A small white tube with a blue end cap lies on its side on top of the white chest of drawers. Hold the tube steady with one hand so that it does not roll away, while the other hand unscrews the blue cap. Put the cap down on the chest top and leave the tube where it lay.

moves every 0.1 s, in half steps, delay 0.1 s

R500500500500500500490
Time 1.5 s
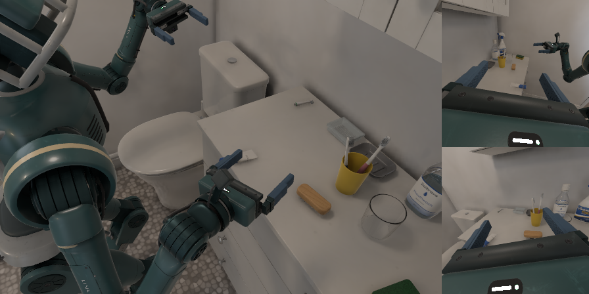C546 R521619353566508575575486436110e449679296 L478602461566507426426517435110e404664491

R496492499495494507500 L504504495499496502500
R492480497487486519483 L509512486500492506496
R488472492482482528500 L514520479500488511500
R484470490483484530488 L517522476502486513500
R484470492485484531500 L517524476502484513500
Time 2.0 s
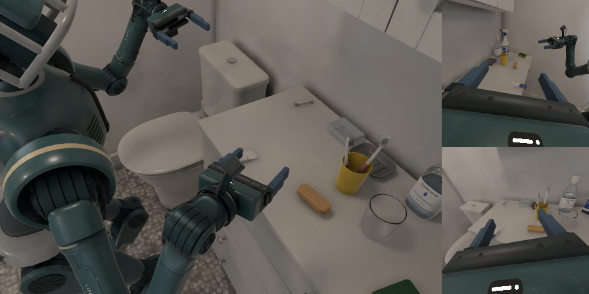C546 R518613352552529580584495446079e461665285 L481606456572513432431511429106e403664491

R485470495487484531488 L518524474502484513496
R486470497490486535500 L518526474502484513500
R487472502494488536488 L516524474502484513500
R490476509500488536500 L515524476500484513500
R494478517504488535488 L517524476500484513496
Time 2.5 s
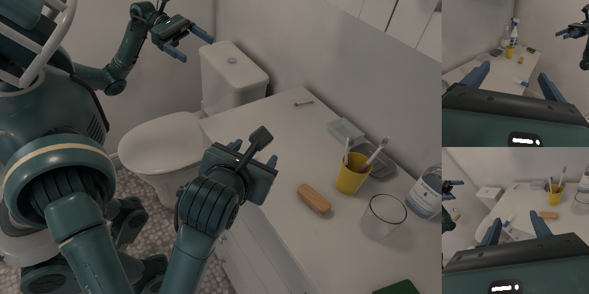C546 R515606353532546583588518456058e470644275 L485612450579521442440505420102e402665491

R497482527509488535500 L518526474501486515500
R500484536513490534488 L516526474502486513500e519500490
R504488544518492534500 L515524476502484513500
R507492551523494531500e500464489 L515524476502484513496
R510498556526496528500e500474494 L515526476502484513500
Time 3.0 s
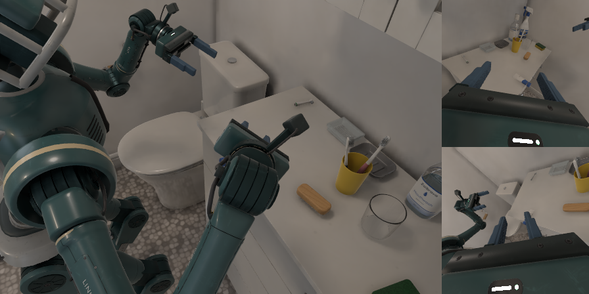C546 R515602363510541591581550468037e472631272 L490619444583531454452499412094e407665489

R510504561527500526500 L515526476500484513500
R510510563527504524500 L515526476502484513500
R510518563528508523500 L515526476502484513496
R510524561529510521500 L514526477501484515500
R511530559529512521500 L515526476499486515500
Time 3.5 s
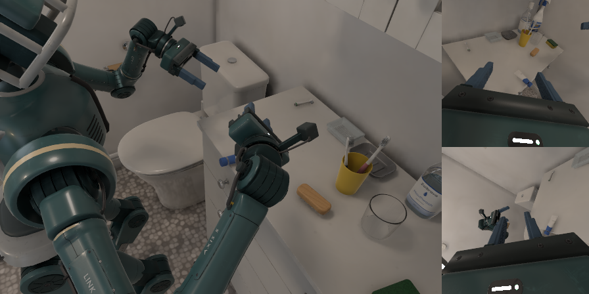C546 R518606379507520598566573480037e473630273 L494626437585542467466494406090e414664485

R510534555528514523500e503530510 L514526477500486513500
R511538553530514523500e505536515 L513526475502484513496
R511542553527514524500 L512524477502484513500
R511546553527514526500 L512526477502484513500
R507548551524512528500 L512528477502484513500
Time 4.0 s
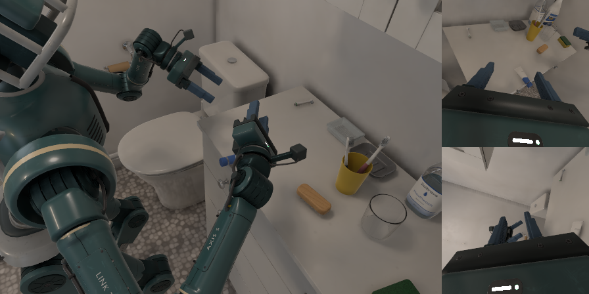C546 R522616392518498598545589493037e475639277 L498632431583552479481491402086e421663479

R503552552524510529500 L513526475502484513496
R501554551521508531500 L513526475502486513500e527480488
R496554547516506533500 L512526477502486513500e525470500
R492552542513504534500 L512526479500484513500e527466503
R489552532511504536500 L511526476499484515496e529468497
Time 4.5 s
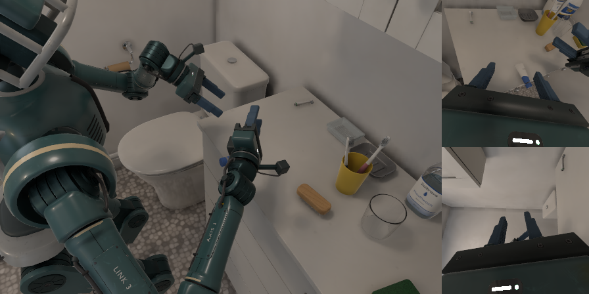C546 R522631405528488595517598507037e479647284 L501639425578562491496491401082e428658476

R489550519507506534500 L511528476501484515500e528468493
R487546506505510534500 L511528476502484513500e528466493
R486544491503514535500 L511528476500486513500e527468490
R489546477499516534500 L512528479500486513496e527468488
R491544465496520530500 L510526478502484513500e527468484
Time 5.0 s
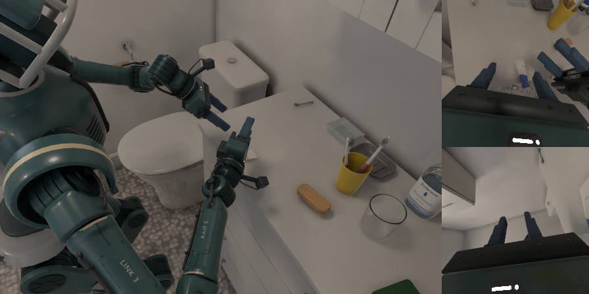C546 R520643405541495591487598512037e481641283 L504647419570571502511491401074e436649474

R487546457492526529500 L510526478502484513500e528468480
R484548454488528523500 L510526478500484513500e526468480
R481552453484530520500 L510528478499484515496e524470479
R479554457483530513500 L508528477502486513500e523470476
R477554462483530507500 L508528477502486513500e523468476
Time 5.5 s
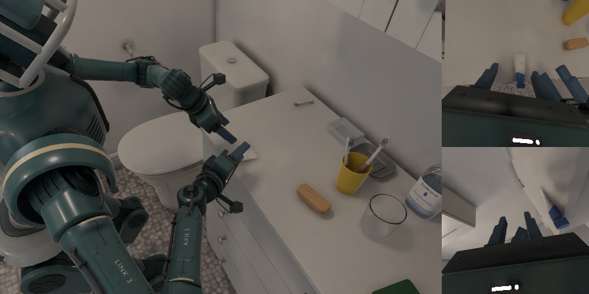C546 R515656394562514577470595507037e478636278 L507654413560579512527495404070e443641468

R475552474483528500500 L507528479500486513500e521470478
R474546484485528495500 L509526482500486513496e519470477
R472540496486528491500 L506522483500488511500e516474478
R468534508490528486500 L505520485501490509500e514480477
R460528518495530483500 L505518487500492506500e512486479
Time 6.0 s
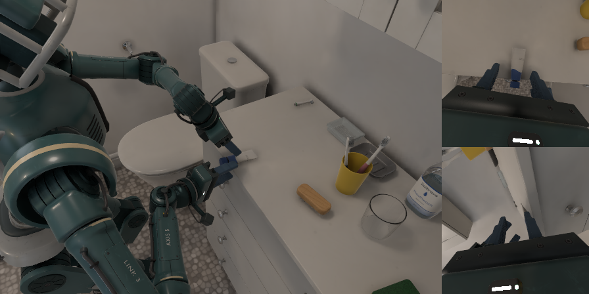C546 R507669390580519557476597501037e477652286 L509661408550585519538499408066e447634462

R450518523502534484500 L504516489500492506500e508488484
R456510516502528488500 L503510492501494504500e507490486
R478502507 L501506498499498502497
L500500500499500502497
R502500501
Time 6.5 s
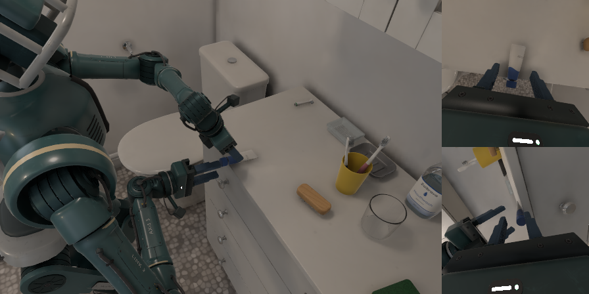C546 R499671394590511542485599504037e472670300 L510664407546586521542500409063e449632460

L500500500500500500500
hold
L500500500
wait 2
R500500500508502503500 L502502501500500500496
R499500502538504518500e492506499 L513516505
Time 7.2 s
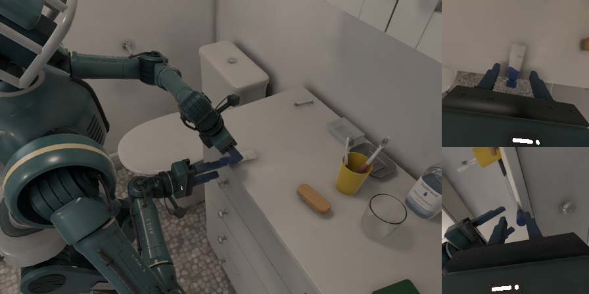C546 R500671394590511542485599506037e472670300 L510663407546586521542500409059e449632460

R499500504571508533500 L524532511500500500496
R501500504587510541500 L526540511
R501502503591510543500e473514499 L522538510500500500497
R501502504591510543500 L516530508
R501500504591510543500 L511520506500500500493
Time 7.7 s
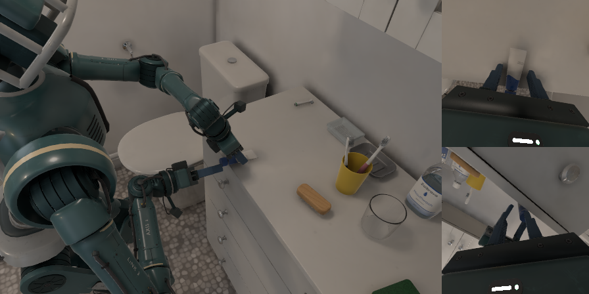C546 R500672394590511542461565565037e466674299 L515672409546586521542500409052e448635459

R501500504591512543500e468518501 L505510504
R499500504591510543500 L502504501501500498493
R501500504593510543500
R501500503591510543500e465518503 L498500499500500500493
R501500503592512541500
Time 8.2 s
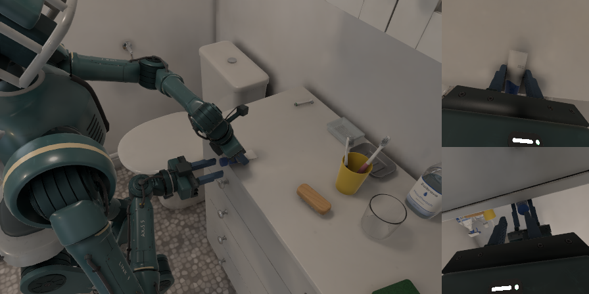C546 R500672396590512542461479590037e456679300 L516674410546586522542500409034e448636459

R500502506588510539500e465518509 L500498500500500500493
R499506521569508533500
R501508532544504520500 L500500500500500500493
R501506526520502509500
R501502509508500503500
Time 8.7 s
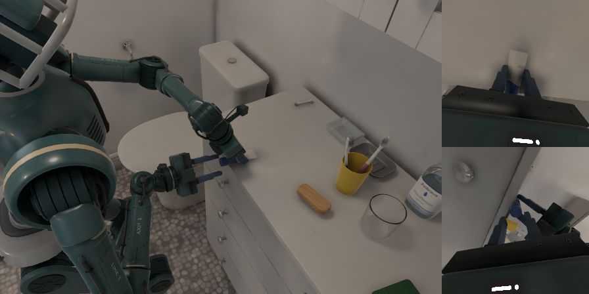C546 R500674400590511542481423561037e449685305 L516673410546586522542500409032e448636459

hold
hold
R511502504
R522506510
R522506510
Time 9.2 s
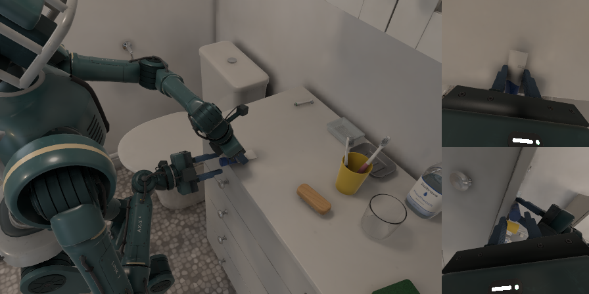C546 R501674401590511542481422560037e450685306 L516673410546586522542500409032e448636459

R513504507498502499500
hold
R502500501500500500500
hold
R500500500500500500463
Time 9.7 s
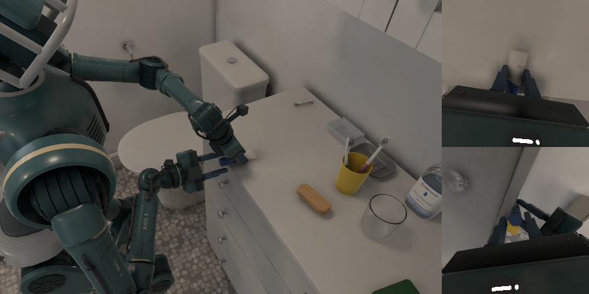C546 R504675402590511541482422560037e451685307 L516673410546586522542500409032e448636459

hold
hold
hold
hold
hold
R500500500487498493500e511494498
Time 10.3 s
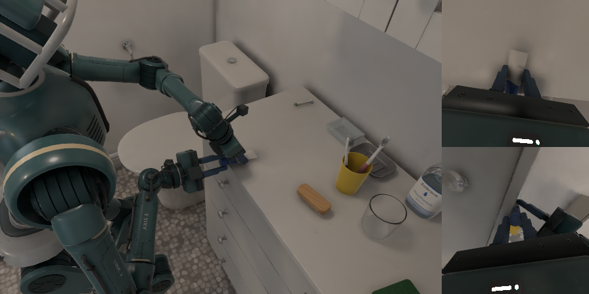C546 R504674403590511541482423560024e451685307 L516673410546586522542500409032e448636459

R500500500465496484500
R500500500440494472500
R500502500416490462500e544484496
R498502499401488455500
R500502500396488453500e549478498
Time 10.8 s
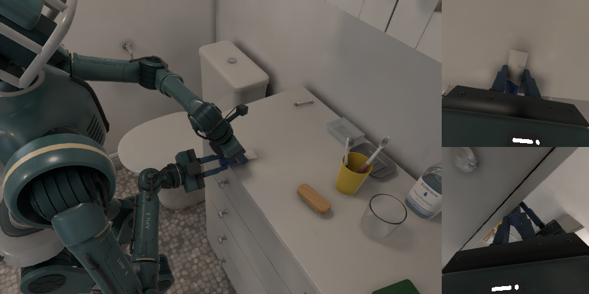C546 R504674403590511542464466587024e459682307 L516673409546586521542500409032e448636459

R498502499396490453500
R500502500396490453500e544476503
R498504499396490453500
R501504498398488453500e541476504
R499504497398488453500
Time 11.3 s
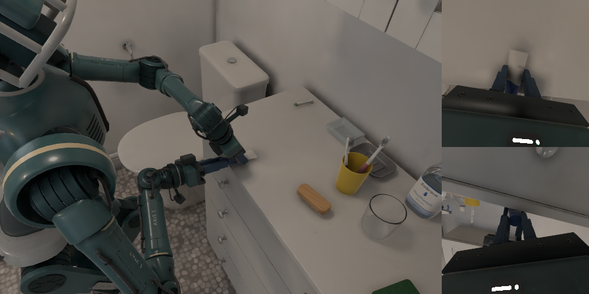C546 R504674403590511541462564567024e470676308 L516673409546586522542500409032e448636459

R501504498398490453500
R499502497396490453500e537476511
R499502497396490453500
R501502498396488451500
R500502500398488451500e532476511
